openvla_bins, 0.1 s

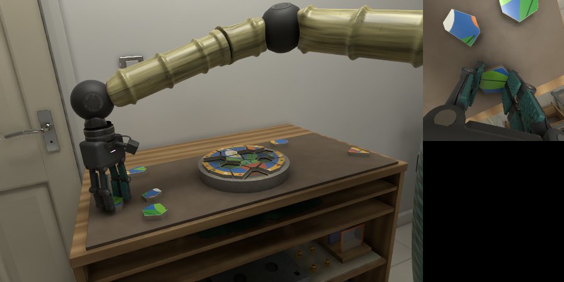R -235 133 656, 8 95 30, -43 31 -85, 41. Base. Camera 343, -7 -95 -30

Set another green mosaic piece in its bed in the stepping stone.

130 122 127 128 124 127 76 128 128 128
